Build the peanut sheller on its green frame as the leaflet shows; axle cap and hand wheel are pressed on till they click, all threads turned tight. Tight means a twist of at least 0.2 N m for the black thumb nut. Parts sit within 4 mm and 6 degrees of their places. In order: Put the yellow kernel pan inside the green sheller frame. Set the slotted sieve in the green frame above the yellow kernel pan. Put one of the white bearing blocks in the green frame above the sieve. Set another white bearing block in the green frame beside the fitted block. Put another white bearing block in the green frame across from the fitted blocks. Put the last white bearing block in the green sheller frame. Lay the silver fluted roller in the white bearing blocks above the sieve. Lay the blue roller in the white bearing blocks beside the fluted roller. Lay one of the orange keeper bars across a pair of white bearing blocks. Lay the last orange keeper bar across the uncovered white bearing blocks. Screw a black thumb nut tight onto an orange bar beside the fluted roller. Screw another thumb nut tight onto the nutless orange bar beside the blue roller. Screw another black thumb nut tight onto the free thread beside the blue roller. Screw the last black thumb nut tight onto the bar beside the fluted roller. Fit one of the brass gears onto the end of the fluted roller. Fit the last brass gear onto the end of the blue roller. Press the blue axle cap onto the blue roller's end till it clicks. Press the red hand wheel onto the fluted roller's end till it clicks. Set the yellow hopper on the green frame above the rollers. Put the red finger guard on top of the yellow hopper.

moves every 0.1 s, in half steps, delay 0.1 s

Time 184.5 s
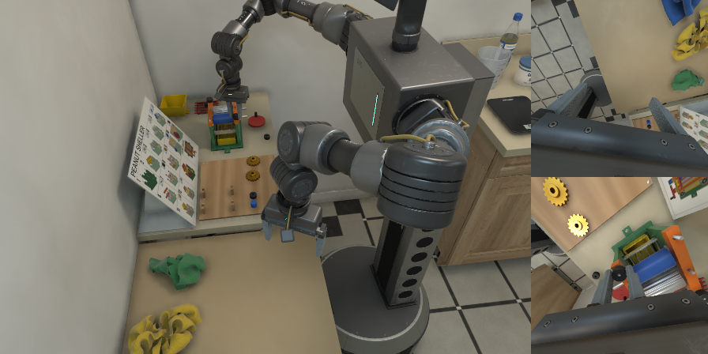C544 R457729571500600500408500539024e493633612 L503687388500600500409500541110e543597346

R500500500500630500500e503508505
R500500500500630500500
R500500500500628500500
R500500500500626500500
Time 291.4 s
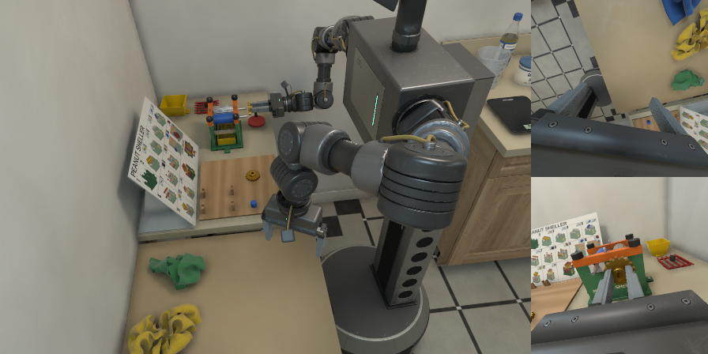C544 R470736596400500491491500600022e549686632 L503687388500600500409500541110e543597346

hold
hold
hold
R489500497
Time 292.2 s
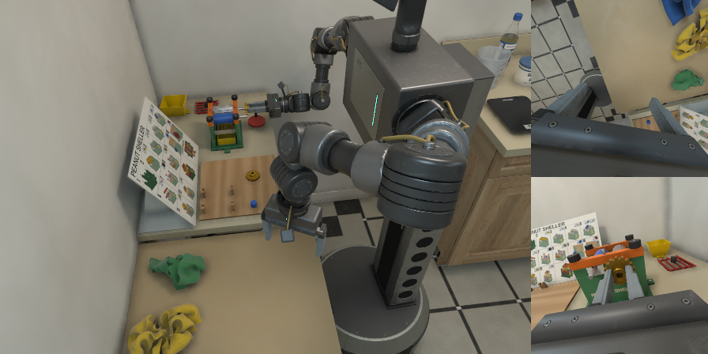C544 R466736595400500492492500600022e549687631 L503687388500600500409500541110e543597346

R476498498e501504497
R475500496e498504497
R477500497e498504497
R487498498e499502498
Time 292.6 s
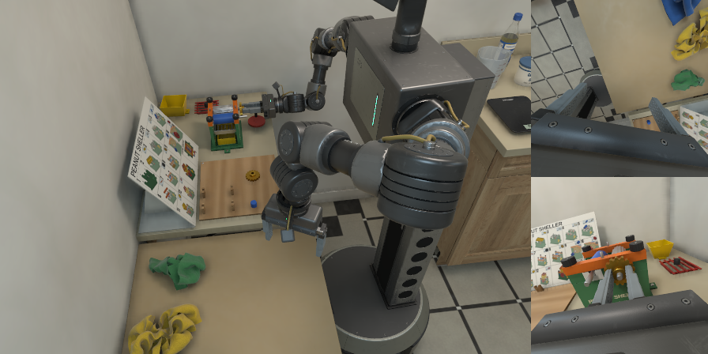C544 R462736595400500492492500600022e549688630 L503687388500600500409500541110e543597346

Re501500502
hold
R500498500
hold
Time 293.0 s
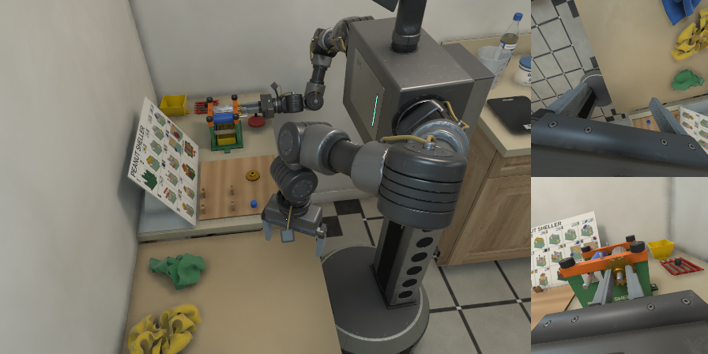C544 R460736595400500492492500600022e549688630 L503687388500600500409500541110e543597346

R500500500500500500511
hold
hold
hold
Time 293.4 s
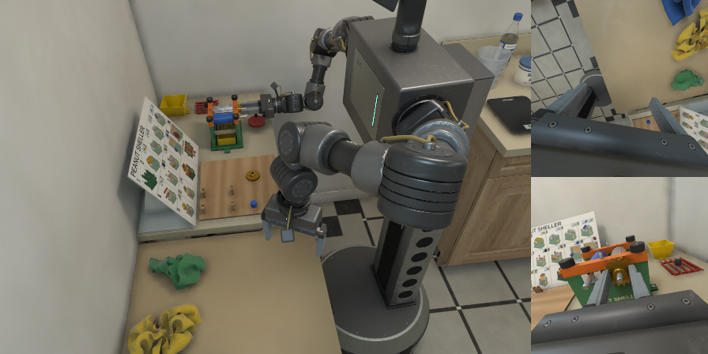C544 R460736595400500492492500600033e549688630 L503687388500600500409500541110e543597346

R500500500
hold
hold
R526500501e523498503
R551498504499498498500e540492509
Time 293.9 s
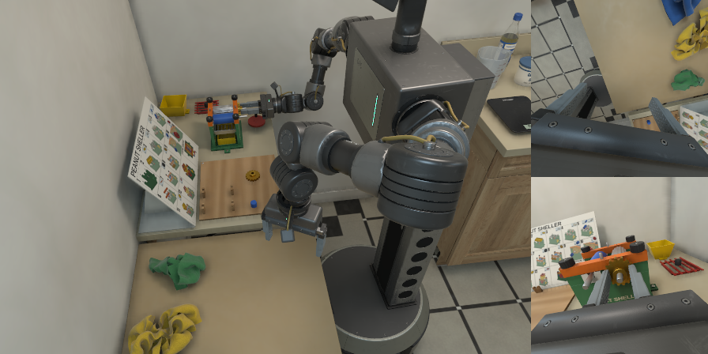C544 R460736595400500492492500600033e549688630 L503687388500600500409500541110e543597346

R560492504497490488500e537456527
R549484501497482476500
R532482495495476461500
R516486493495472449500
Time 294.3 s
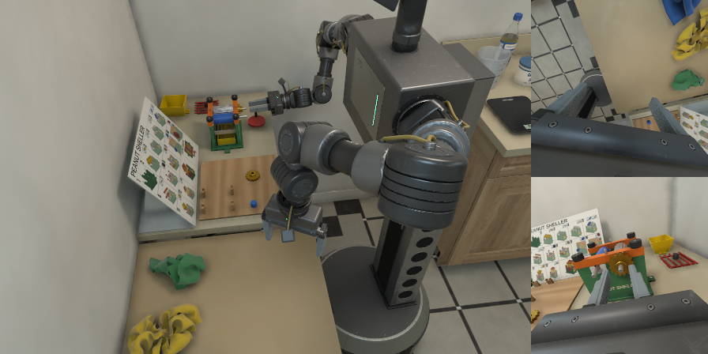C544 R470735595401508486486502599033e554679635 L503687388500600500409500541110e543597346

R508486493496474442500
R507484496498478438500
R507476496502482436500
R505472497503486435500
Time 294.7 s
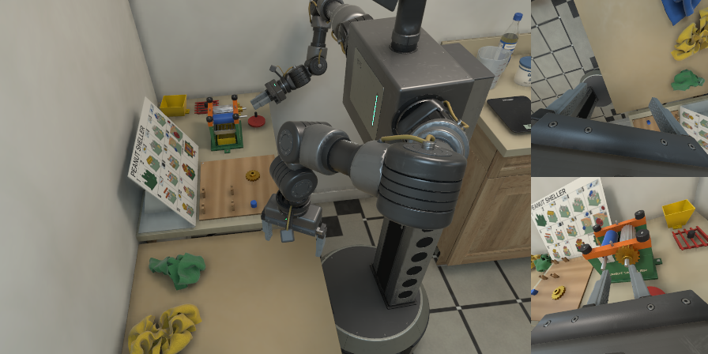C544 R473732594415542469472513595033e546649642 L503687388500600500409500541110e543597346

R506472499508492435500
R504472502512496435500
R505472504518500436500
R504470507522504438500
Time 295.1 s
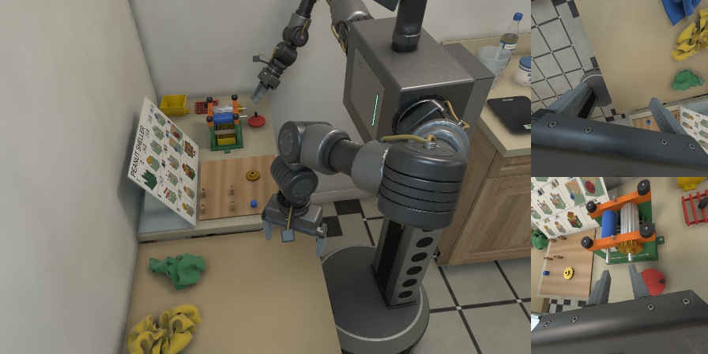C544 R474727594443576467474521594033e540621638 L503687388500600500409500541110e543597346

R506470510525506441500
R503470510527508444500
R503474505528508453500
R501478502526506461500
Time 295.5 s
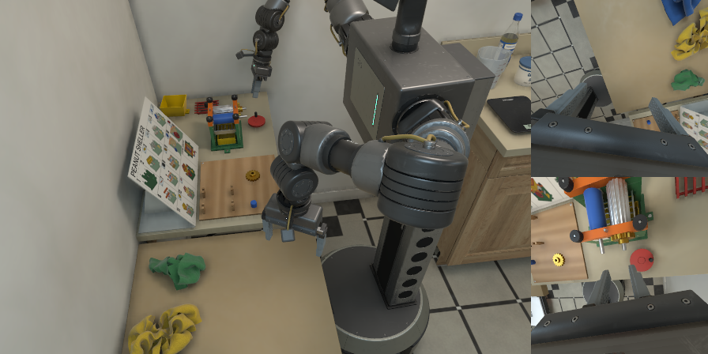C544 R475722595474594480484516597033e527608630 L503687388499600500409500541110e543597346

R502484503521506473500
R502486503515504482500
R502492503508502490500
hold
